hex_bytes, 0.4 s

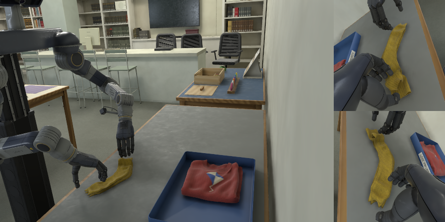R -317 544 836, -1 100 -1, 82 2 57, 72, tips 15 3 124, 21 91 125, 4 90 125, -12 91 121, -28 90 108. L -224 543 1055, 0 100 0, -4 0 100, 41, tips 15 -19 124, 21 -75 126, 4 -75 125, -13 -75 122, -27 -77 109. Base. Camera 599, -2 32 95, 100 5 0

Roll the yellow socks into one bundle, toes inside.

8048267EC805810B103A980080080080080080080080080080080080080080080080083181982E813821922800800800800800800800800800800800800800800800800800800
